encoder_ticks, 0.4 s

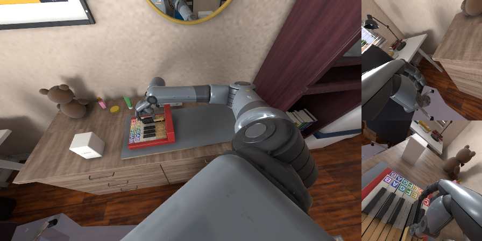R joints 43 60 -54 104 72 -53 -7, 588 -185 106, -3 -5 -100, 59 81 -6, 40, tips 18 8 124, 27 84 125, 6 45 64, -14 42 57. L joints -38 70 19 128 40 -58 56, 434 459 179, 3 -1 -100, -90 -43 -2, 23, tips 17 -27 124, 25 -67 125, 6 -67 125, -14 -68 121. Torso joints 699. Base. Head -38 52. Camera 110 -81 649, 49 -36 -79, -61 -79 -2
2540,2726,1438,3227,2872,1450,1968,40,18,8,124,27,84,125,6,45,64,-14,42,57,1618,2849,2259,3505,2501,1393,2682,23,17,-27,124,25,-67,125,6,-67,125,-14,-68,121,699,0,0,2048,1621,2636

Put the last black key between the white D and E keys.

2533,2724,1439,3215,2882,1459,1952,24,21,33,121,25,60,121,6,45,64,-13,42,57,1618,2849,2259,3505,2501,1394,2682,23,17,-27,124,25,-66,125,6,-67,125,-15,-68,121,699,0,0,2048,1621,2636
